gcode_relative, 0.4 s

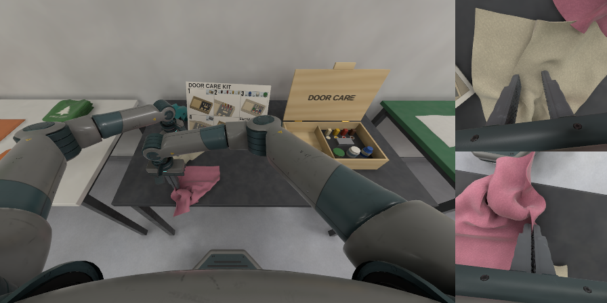R 449 227 28, -2 0 -100, 0 100 0, 2. L 655 256 14, 0 0 -100, -90 43 0, 36. Base. Head 0 52. Camera 124 0 683, 62 0 -79, 0 -100 0

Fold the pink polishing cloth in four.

T1 G91 G1 X1.3 Y0.2 Z-1.6 A0.0 B0.0 C0.0 S0.0
T2 G91 G1 X0.0 Y0.0 Z0.0 A0.0 B0.0 C0.0 S36.0
